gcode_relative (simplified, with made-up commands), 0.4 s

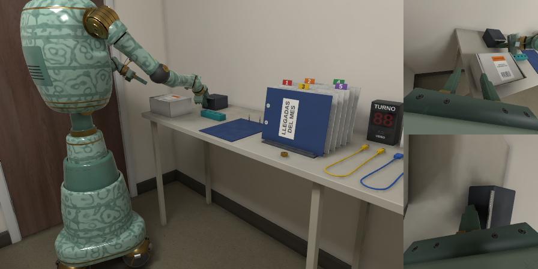R 641 -277 36, 64 16 -75, 73 18 66, 0. L 485 73 169, 62 -53 -58, -59 -80 11, 45. Base. Camera -736 -1376 437, 73 60 -32, 63 -78 -5

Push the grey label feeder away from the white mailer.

T1 G91 G1 X-3.8 Y0.6 Z-1.3 A0.1 B0.6 C-0.4 S5.0
